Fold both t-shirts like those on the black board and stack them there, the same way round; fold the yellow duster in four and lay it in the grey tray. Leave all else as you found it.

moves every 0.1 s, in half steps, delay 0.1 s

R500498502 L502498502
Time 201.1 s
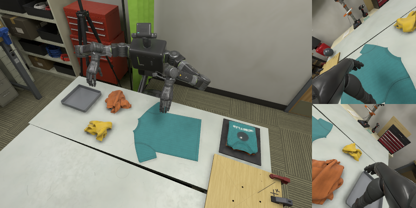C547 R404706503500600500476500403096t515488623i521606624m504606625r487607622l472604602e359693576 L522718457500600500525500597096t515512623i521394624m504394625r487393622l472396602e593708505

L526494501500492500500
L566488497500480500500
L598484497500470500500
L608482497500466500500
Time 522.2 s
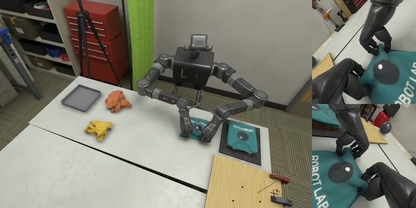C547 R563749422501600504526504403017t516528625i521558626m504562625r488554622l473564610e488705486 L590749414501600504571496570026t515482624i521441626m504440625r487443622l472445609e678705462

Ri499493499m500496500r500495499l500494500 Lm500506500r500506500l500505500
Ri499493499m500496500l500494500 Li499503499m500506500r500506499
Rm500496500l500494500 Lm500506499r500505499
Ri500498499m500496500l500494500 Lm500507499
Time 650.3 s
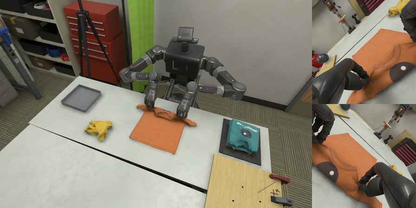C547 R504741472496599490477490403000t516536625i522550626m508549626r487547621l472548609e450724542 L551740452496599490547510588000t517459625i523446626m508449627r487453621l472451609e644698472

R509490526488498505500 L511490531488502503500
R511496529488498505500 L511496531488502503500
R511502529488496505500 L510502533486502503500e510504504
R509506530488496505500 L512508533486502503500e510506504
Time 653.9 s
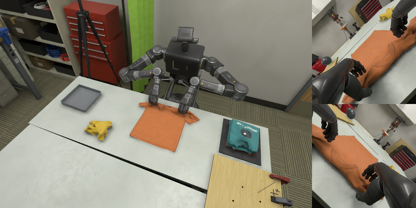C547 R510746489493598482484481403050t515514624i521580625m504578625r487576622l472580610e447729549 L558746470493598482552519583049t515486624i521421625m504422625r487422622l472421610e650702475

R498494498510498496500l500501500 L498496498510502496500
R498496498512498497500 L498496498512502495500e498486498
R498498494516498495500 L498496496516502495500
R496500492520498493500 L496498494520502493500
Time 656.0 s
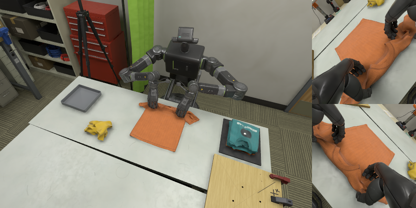C547 R510747486507598520493521402051t515514624i521580625m504580625r487580621l473582609e450725543 L556746468507598520559480578050t515486624i521420625m504420625r487420622l472418609e646698473

R514500501500490496500 L490500509502510502500
R512500507 L495500512502508500500
R507498512 L501498514
R507498516502498500500 L503496518
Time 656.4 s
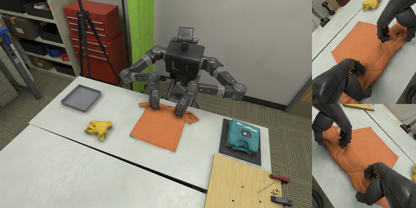C547 R513747485508597521500521402051t515514624i521580625m504580625r487580621l473582609e450726542 L554747470508597521564479574050t515486624i521420625m504420625r487420622l472418609e645699473

R507498518 L503496518
R507498518 L503498518502500500500e504494500
R507498516 L505498516
R507496516 L505498518
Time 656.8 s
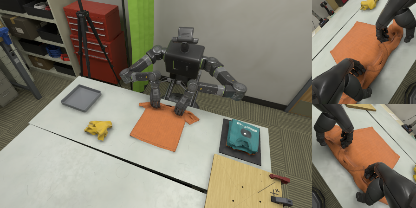C547 R514747489508597522501522402051t515514624i521580625m504580625r487580621l473582609e450726543 L554747473508597521565478573050t515486624i521420625m504420625r487420622l472418609e646699473

R509496516 L505498518
R507498516500498498500 L503498518500502500500
R507498516 L503498518
R507498518 L503498518502502500500
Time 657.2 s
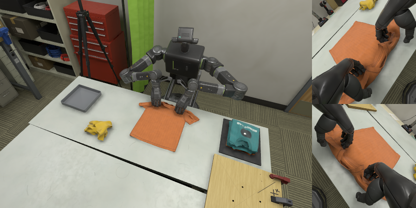C547 R516747491508597522501522402051t515514624i521580625m504580625r487580621l473582609e450727543 L555747476508597522565478573050t515486624i521420625m504420625r487420622l472418609e646698473

R509498518502500500500 L505496518
R507498518 L507498518502500500500
R507498518504500498500 L507498518502500500500
R505496518 L507498518504500498500
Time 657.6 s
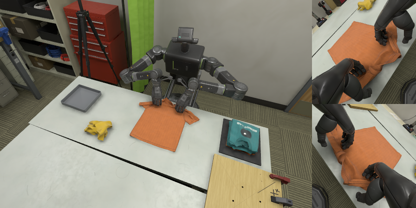C547 R517747495508597523501523403051t515514624i521580625m504580625r487580621l473582609e450727543 L556747479508597523565477572050t515486624i521420625m504420625r487420622l472418609e647698473

R505498518504500498500 L507496520
R505496518e494488504 L507496518502500498500
R505498518504500500500e492482504 L507496518502500498500
R505496518e490480504 L507498518504500498500
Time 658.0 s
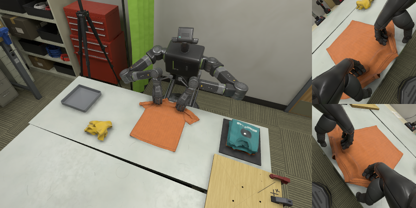C547 R519747498509596525502525403051t515514624i521580625m504580625r487580621l473582609e450727544 L558747483509596525565475572050t515486624i521420625m504420625r487420622l472418609e647698474

R505498518504500498500e492486504 L507498520
R505496518e492490504 L507498518504500500500
R505498518504500498500 L507496518
R505498520 L507498518504500498500
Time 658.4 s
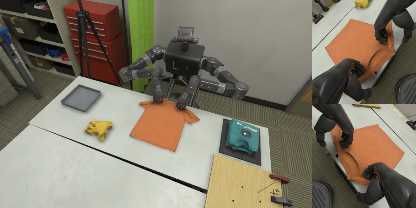C547 R520746501510596527502527404051t515514624i521580625m504580625r487580621l473582609e448723544 L559746486510596527565473571050t515486624i521420625m504420625r487420622l472418609e648698474

R505496518504500498500 L507496518
R501486514e496488500 L507486512
R498478510e492476500 L508478508
R496470508e490466500 L508472504
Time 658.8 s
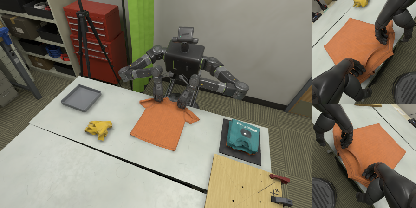C547 R520746504511595529502529404051t515514624i521580625m504580625r487580621l473582609e448723544 L561746489511595529565471571050t515486624i521420625m504420625r487420622l472418609e649698474

R496472508e490468500 L508472504
R496470506e492472500 L508470502
R492470506 L508470500
R472466497494498502500 L515468485496502502500
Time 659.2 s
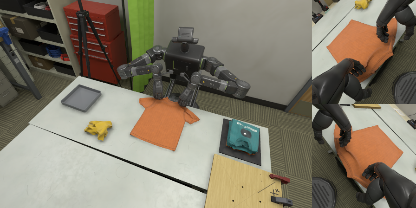C547 R520741506511595529502529404051t515514624i521580625m504580625r487580621l473582609e446717544 L562741490511595529565472571050t515486624i521420625m504420625r487420622l472418609e650695475

R453468488490496504500 L520466467492504504500
R441466481488494503500 L524464455490504506500
R439466481488494503500 L522466455488504505500
R437466481488494503500 L524466453488506505500
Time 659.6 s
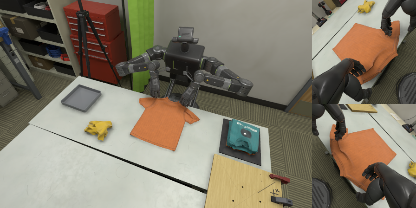C547 R512735504509597524504524403051t515514624i521580625m504580625r487580621l473582609e442713549 L565734484509597524567476570050t515486624i521420625m504420625r487420622l472418609e655693478

R437466481488496503500 L524466455488506505500
R439466481488496503500 L524466455488504505500
R443468481488496503500 L522468459488504505500
R462478490492496502500 L515478473
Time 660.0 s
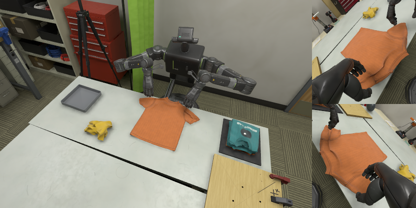C547 R499728499506598517507516402051t515514624i521580625m504580625r487580621l473582609e437711558 L570728474506599516570484570050t515486624i521420625m504420625r487420622l472418609e662693482

hold
hold
hold
L500498502
hold
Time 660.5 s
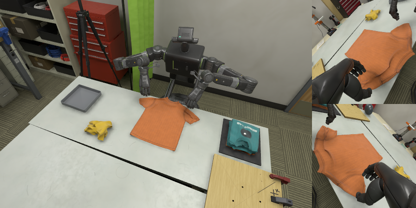C547 R494726498505599513508513401051t515514624i521580625m504580625r487580621l473582609e436710561 L571726471505599513571487569050t515486624i521420625m504420625r487420622l472418609e664693483

R500498502498498500500 L496506502
R496498506498496500500 L486520503502500500500e486502491
R494498510498492500500 L478532507504500498500e481506485
R492498510496492500500 L474536507506498498500e477506483
R494498510496492500500 L476536507504498498500
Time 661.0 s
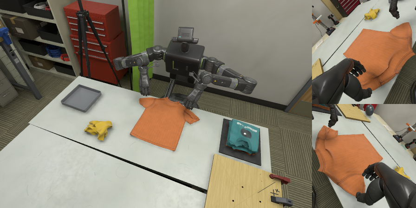C547 R494726498505599513511512401051t515514624i521580625m504580625r487580621l473582609e435710563 L569729471505599514571486569050t515486624i521420625m504420625r487420622l472418609e662693482

R494498510496492500500 L476538507504498498500
R494498510498490500500 L476536509504500498500
R494498510498490500500 L476536507504498498500
R494498510498490500500 L482532505
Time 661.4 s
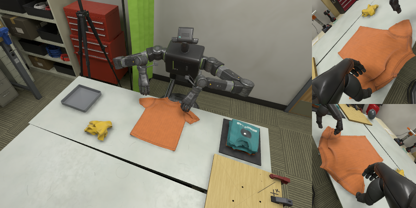C547 R492726500504599510517509402051t515514624i521580625m504580625r487580621l473582609e434711567 L564737472507598518570483569050t515486624i521420625m504420625r487420622l472418609e657695478

R495498512496486500500 L490526504502500500500
R497496512496484500500 L498520504
R499498512496484500500 L502518504
R500498510496484500500 L502518504
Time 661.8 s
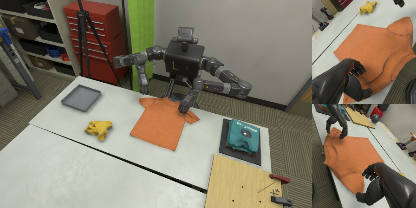C547 R491726502503600509525508404051t515514624i521580625m504580625r487580621l473582609e433711570 L561743473507598520570481569050t515486624i521420625m504420625r487420622l472418609e654698477

R500498510496484500500 L502520502
R500498510496484500500 L504516506
R500498510498484500500 L509508510
R500498508498486500500 L513500515
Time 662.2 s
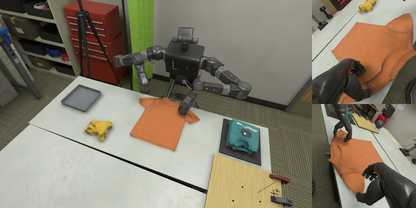C547 R491726503503600506536505407051t515514624i521580625m504580625r487580621l473582609e433712574 L562747474507598520570481569050t515486624i521420625m504420625r487420622l472418609e655700477

R500496508498486500500 L515498517
R500498508498486500500 L515498517
R500498508498486500500 L515498517
R500498506498488500500 L515498517
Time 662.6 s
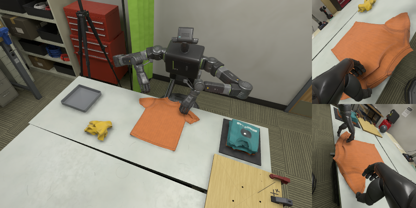C547 R491726505502600505545504411051t515514624i521580625m504580625r487580621l473582609e432712576 L564747476507598519570481569050t515486624i521420625m504420625r487420622l472418609e658700479

R500498506498488500500 L515498517
R500498508498488500500 L515498515
R500498508498486500500 L513498517
R500498508498486500500 L513498517
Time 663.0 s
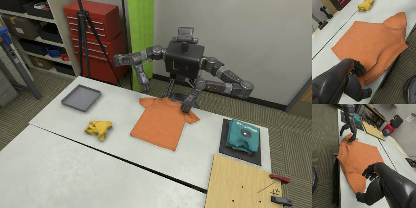C547 R490726506501600504552503415051t515514624i521580625m504580625r487580621l473582609e432712577 L567747479507598519570481569050t515486624i521420625m504420625r487420622l472418609e660700480

R500498506498488500500 L513498517
R500498508498490500500 L513498515
R500498508498490502500e498494510 L513498515
R500498508498488502500 L513498515
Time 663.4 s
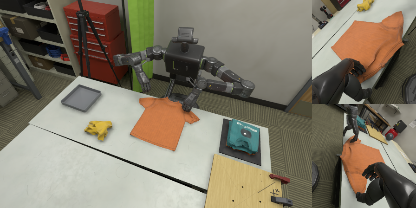C547 R490726507501600503559501420051t515514624i521580625m504580625r487580621l473582609e432713579 L570747482507598519570481569050t515486624i521420625m504420625r487420622l472418609e663700482

R500498508498488500500 L513498515
R500498506498488500500 L513498515
R500498506498490500500 L513498515
R500498508498488502500 L513496515
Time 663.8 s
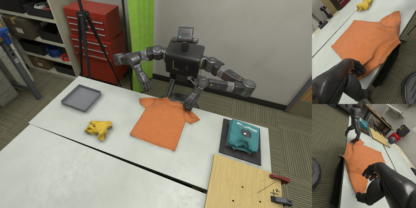C547 R490726508501600501565501424051t515514624i521580625m504580625r487580621l473582609e432712580 L572747485507598519570481569050t515486624i521420625m504420625r487420622l472418609e665700484

R500498508498488502500 L513498517
R500498508498488500500 L509492512
R500498508498488500500 L506482506e502484504
R500498508500486500500 L500472500
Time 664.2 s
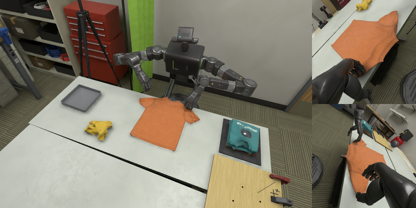C547 R490726509500600500571500430051t515514624i521580625m504580625r487580621l473582609e432712581 L574747487507598519570481569050t515486624i521420625m504420625r487420622l472418609e667700485

R500498508500484500500 L500468500
R500498506500484500500 L500470500
R500498506500484500500 L500468500
R502498508500486500500 L494466490498504500500
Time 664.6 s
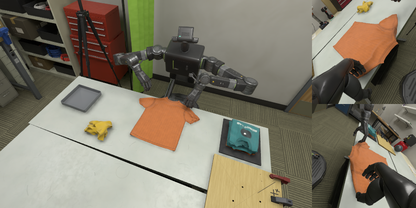C547 R489726510500600500578500437051t515514624i521580625m504580625r487580621l473582609e432712581 L575741487507598519570481569050t515486624i521420625m504420625r487420622l472418609e667697485

R502502508500488500500 L487464473496512504500
R500504508500490500500 L482462459494518506500
R500504506500488500500 L478460453492520506500
R500504506500488500500 L478460451492520506500
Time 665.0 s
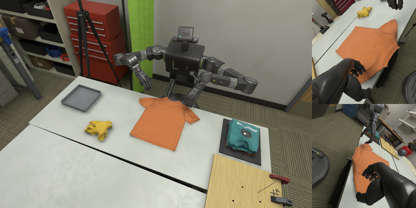C547 R489726511500600500583500445051t515514624i521580625m504580625r487580621l473582609e432713581 L572735482506598517574484565050t515486624i521420625m504420625r487420622l472418609e666695484

R502504506500488500500 L478460451492520506500
R502504508500490500500 L480460453494520508500
R502504508500490500500 L480458453494520506500
R500504506500492500500 L486466463494516506500
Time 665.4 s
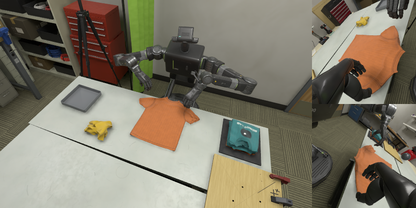C547 R489728512500600500587500451051t515514624i521580625m504580625r487580621l473582609e432714581 L568727472505599511583490555050t515486624i521420625m504420625r487420622l472418609e663694482

L491482482
hold
hold
hold
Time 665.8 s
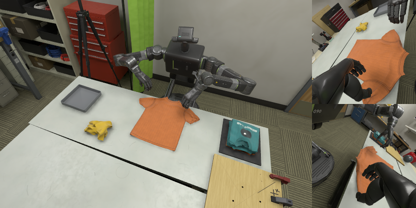C547 R489728513500600500589500455051t515514624i521580625m504580625r487580621l473582609e432714581 L565723467503600508587493549050t515486624i521420625m504420625r487420622l472418609e661694481

R502498502
B501500500
B509502498
B522504494
B536506491
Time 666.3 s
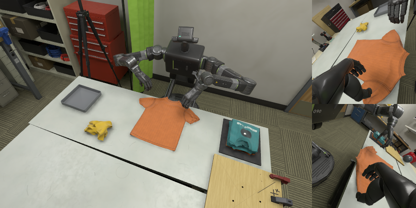C547 R489728512500600499589499454051t515514624i521580625m504580625r487580621l473582609e432714580 L565723466503600508587494549050t515486624i521420625m504420625r487420622l472418609e661694480

B543507489
B541507490
B531506492
B515503497
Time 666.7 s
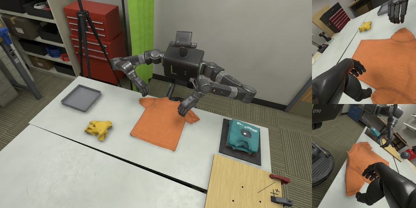C547 R483729496501600500588500452051t515514624i521580625m504580625r487580621l473582609e429714569 L557724448503600509589493546050t515486624i521420625m504420625r487420622l472418609e655694462

hold
hold
hold
hold
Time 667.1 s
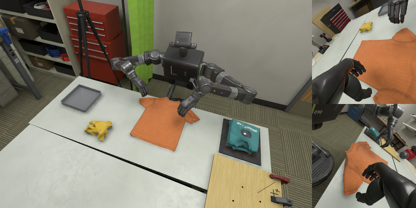C547 R483728497500600499587500451051t515514624i521580625m504580625r487580621l473582609e428714566 L557723449503600508589494546050t515486624i521420625m504420625r487420622l472418609e654693458

hold
hold
hold
hold
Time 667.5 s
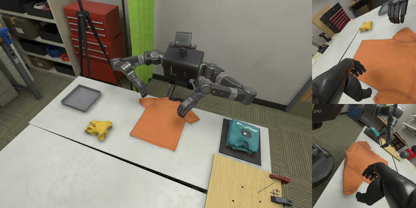C547 R483728496500600500587500451051t515514624i521580625m504580625r487580621l473582609e428714566 L557723447503600508589493546050t515486624i521420625m504420625r487420622l472418609e653694458

hold
hold
R504502500t500505500i500496500m500495500r500495500l500494500 L474500493498506500500t500494500i500505500m500505500r500505500l500505500
R508504500 L449502483498510502500l500509500
R508506500t500505500i500495500m500495500r500495500l500495500 L429504478496514502500i500505500m500505500r500506500l500504500
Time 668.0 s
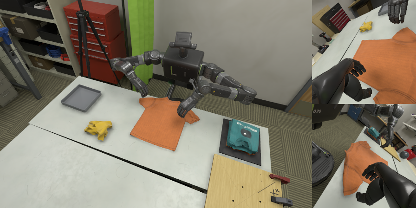C547 R483728496500600500587500451049t515515624i521579625m504579625r487579622l473581609e428714566 L556723447503600508589494545048t515485624i521421625m504421625r487421622l472419609e652694457

R508506500500498500500t500504500i500496500m500495500r500496500l500496500 L429504476496512502500t500496500i500504500m500505500r500505500l501504500
R508506500t500504500i500496500 L431502479496512502500i500504500m500504500
R510506500t500502500i500499500m500500501 L433502479496512504500t500497500i500503500m500503500
R510506498t501512498i500495499m500498499 L433502479496514504500t500495500i500503500
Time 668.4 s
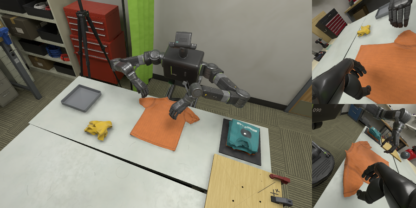C547 R484730495500600500588500452037t515521624i521573625m504572625r487573622l472574609e428715565 L542724442503600506593495537036t515479624i521428625m504428625r487428622l473426610e639694451

R510506498t500502500i500499500m500499500 L433502477494514504500t500500501i500501500e439498483
R508506498t500510498i500495499m500496499 L431502477496514502500t500495500i500502500m500502500
R508506500500498500500t499495501i500501501m500501501 L433502477496512504500t500501500i500500501m500501500
R508506500 L433502479496512504500m500499500
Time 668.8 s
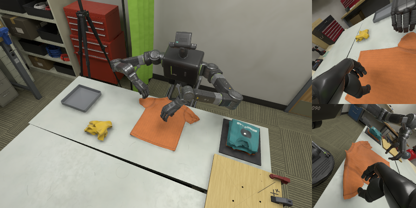C547 R486732495500600500588500452028t516527623i521570625m504570625r487572622l472574609e428716564 L528725438502600503596498528031t515476625i521430625m504430625r487429622l473427610e627694448

R508508500 L433504479494512504500i500499500m500499500
R506508500 L433510481496512502500
R502510500 L435518481498510500500
R500510500 L435522483500510500500
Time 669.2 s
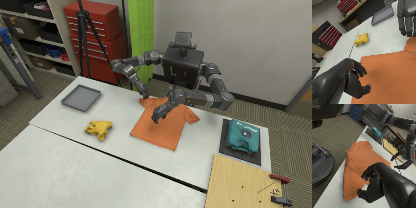C547 R487734495500600500588500453033t515523624i521571625m504572626r487572622l472574609e429717564 L514727433500600500598500520032t515477624i521430625m504429625r487429622l473427610e614695446

R498510500 L437522483500508502500
R500510500 L437524485500508502500
R500510500 L437524483498508502500
R500510500 L437522483498510502500
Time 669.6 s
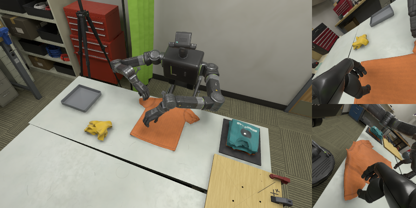C547 R486736494500600500588500453034t515523624i521571625m504572626r487572622l472574609e429718565 L501732430500600501599499514032t515477624i521430625m504429625r487429622l473427610e600698447

R500510500 L437522483498510502500e423504518
R500510500 L437522485500510500500
R500510500 L435522483498508500500
R498510500 L435524483500508502500
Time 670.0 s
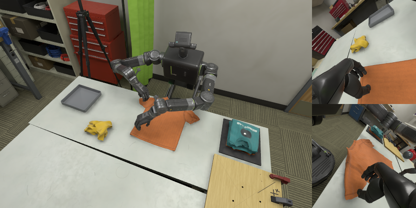C547 R486739494500600500588500453034t515523624i521571625m504572626r487572622l472574609e429718566 L488736427500600500600500507032t515477624i521430625m504429625r487429622l473427610e585699451

R500510500 L439522483498508502500e404496545
R500506500 L462512490e432490535
L486500495e469492517
hold
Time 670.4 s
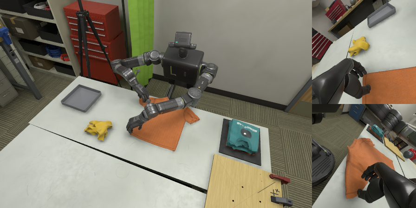C547 R485741494500600500588500453034t515523624i521571625m504572626r487572622l472574609e429719567 L476741424501600500600499502032t515477624i521430625m504429625r487429622l473427610e568699459

hold
L504498502500500500500
hold
hold
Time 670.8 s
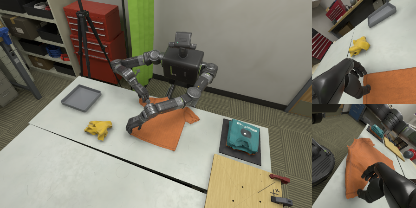C547 R485741494500600500588500453034t515523624i521571625m504572626r487572622l472574609e429719567 L476741423500600500600500502032t515477624i521430625m504429625r487429622l473427610e568699459

hold
hold
R504496500 L506496502
R506496500
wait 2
